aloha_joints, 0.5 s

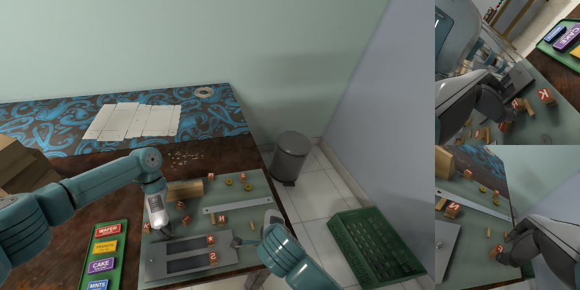R joints -9 17 -31 124 -27 -87 64, 328 -196 809, 0 0 -100, 85 -52 0, 16, tips 15 25 124, 15 69 125, 7 43 74. L joints 63 13 -85 56 97 -91 -135, 404 90 808, 2 -13 -99, 99 12 0, 19, tips 14 -23 124, 15 -71 125, 7 -43 74. Torso joints 362. Base. Camera 129 -14 1420, 69 -12 -72, -18 -98 0
[1.097, 0.230, -1.477, 0.981, 1.701, -1.581, -2.363, 0.20, 0.014, -0.023, 0.124, 0.015, -0.071, 0.125, 0.007, -0.043, 0.074, -0.162, 0.290, -0.535, 2.156, -0.469, -1.515, 1.116, 0.17, 0.015, 0.025, 0.124, 0.015, 0.069, 0.125, 0.007, 0.043, 0.074, 0.362, 0.000, 0.000, 0.000]

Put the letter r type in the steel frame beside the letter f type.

[1.097, 0.230, -1.477, 0.981, 1.701, -1.581, -2.363, 0.20, 0.015, -0.023, 0.124, 0.015, -0.071, 0.125, 0.007, -0.044, 0.074, -0.175, 0.280, -0.543, 2.084, -0.499, -1.447, 1.163, 0.17, 0.015, 0.025, 0.124, 0.015, 0.069, 0.125, 0.007, 0.044, 0.074, 0.362, 0.000, 0.000, 0.000]
